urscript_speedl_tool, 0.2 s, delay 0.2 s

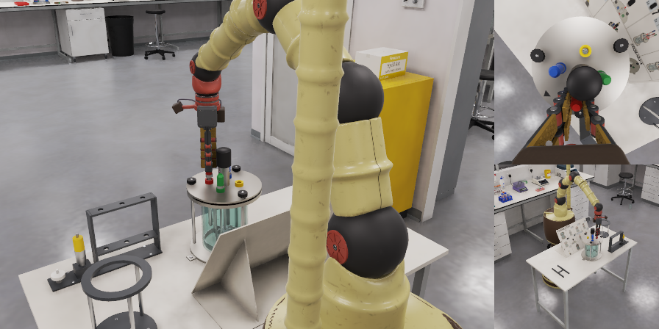R -105 538 1203, 0 100 0, 5 0 -100, 17. Base. Camera 810, 0 41 91, 100 -1 0

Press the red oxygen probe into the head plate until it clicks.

speedl(in_tool([0.001, 0.001, 0.022, 0.00, 0.00, 0.00]), a=5)
rq_move(255)
set_base([0.000, 0.000, 0.00])
